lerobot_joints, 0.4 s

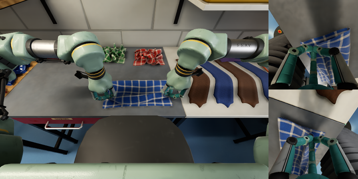R joints 101 44 -90 132 -118 109 66, 375 -171 825, 6 0 -100, -98 21 -6, 1, tips 0 -9 143, 3 6 141, -10 0 143. L joints 98 36 -86 133 -120 113 73, 363 127 824, 6 0 -100, 97 22 6, 0, tips 0 8 143, 8 -4 143, -6 -2 142. Torso joints 178. Base. Head 0 52. Camera 100 0 1208, 62 0 -79, 0 -100 0
{"right_j1.pos": 100.9, "right_j2.pos": 43.8, "right_j3.pos": -90.4, "right_j4.pos": 132.2, "right_j5.pos": -118.3, "right_j6.pos": 109.3, "right_j7.pos": 65.5, "right_grip.pos": 1, "right_thumb_x.pos": 0.0, "right_thumb_y.pos": -9.3, "right_thumb_z.pos": 142.8, "right_index_x.pos": 3.4, "right_index_y.pos": 5.8, "right_index_z.pos": 141.5, "right_middle_x.pos": -9.9, "right_middle_y.pos": 0.2, "right_middle_z.pos": 142.5, "left_j1.pos": 97.9, "left_j2.pos": 35.8, "left_j3.pos": -86.5, "left_j4.pos": 132.7, "left_j5.pos": -120.2, "left_j6.pos": 112.6, "left_j7.pos": 73.1, "left_grip.pos": 0, "left_thumb_x.pos": 0.0, "left_thumb_y.pos": 8.0, "left_thumb_z.pos": 142.6, "left_index_x.pos": 7.9, "left_index_y.pos": -3.9, "left_index_z.pos": 143.0, "left_middle_x.pos": -5.7, "left_middle_y.pos": -2.1, "left_middle_z.pos": 142.3, "t1.pos": 178.4, "forward.pos": 0.0, "left.pos": 0.0, "turn_left.pos": 0.0, "pan.pos": -0.1, "tilt.pos": 51.5}

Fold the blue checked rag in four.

{"right_j1.pos": 98.0, "right_j2.pos": 43.8, "right_j3.pos": -91.4, "right_j4.pos": 132.9, "right_j5.pos": -118.5, "right_j6.pos": 108.6, "right_j7.pos": 66.5, "right_grip.pos": 12, "right_thumb_x.pos": 0.0, "right_thumb_y.pos": 9.7, "right_thumb_z.pos": 130.3, "right_index_x.pos": -16.7, "right_index_y.pos": -9.7, "right_index_z.pos": 121.8, "right_middle_x.pos": 18.0, "right_middle_y.pos": -9.9, "right_middle_z.pos": 121.6, "left_j1.pos": 94.9, "left_j2.pos": 35.8, "left_j3.pos": -87.3, "left_j4.pos": 133.3, "left_j5.pos": -120.4, "left_j6.pos": 111.7, "left_j7.pos": 74.2, "left_grip.pos": 14, "left_thumb_x.pos": 0.0, "left_thumb_y.pos": -10.7, "left_thumb_z.pos": 130.3, "left_index_x.pos": -19.2, "left_index_y.pos": 10.6, "left_index_z.pos": 120.7, "left_middle_x.pos": 19.0, "left_middle_y.pos": 11.1, "left_middle_z.pos": 121.9, "t1.pos": 178.4, "forward.pos": 0.0, "left.pos": 0.0, "turn_left.pos": 0.0, "pan.pos": -0.1, "tilt.pos": 51.5}
